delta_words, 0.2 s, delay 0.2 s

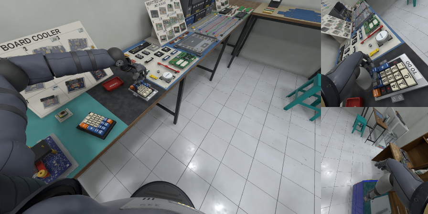R 701 326 -127, 0 100 0, 92 0 39, 96, tips 15 -12 123, 21 106 124, 4 106 125, -13 107 122, -28 104 102. L -108 455 539, 0 100 1, -55 1 -83, 7, tips 18 -31 106, 18 -61 108, 7 -44 65, -10 -42 58, -22 -42 52. Base. Camera 1333, 0 78 62, 100 0 0

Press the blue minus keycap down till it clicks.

R right 0 L left 16 up 12 near 24 tipnear 8 tipleft 5 open 17t499511500i498488499m500500506r501503504l500501503 B500500500
